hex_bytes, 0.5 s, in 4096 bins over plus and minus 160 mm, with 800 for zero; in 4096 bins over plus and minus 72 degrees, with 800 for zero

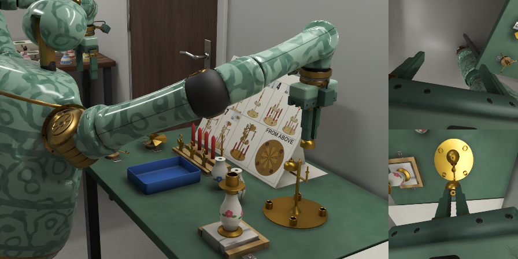R 264 421 1120, -1 100 0, 78 0 62, 11. L -349 434 1714, 0 100 0, 54 0 -84, 110. Base. Camera 636, 0 35 94, 100 -1 0

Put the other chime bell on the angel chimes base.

7D081A855800800800FFF800800800800800800000800800800
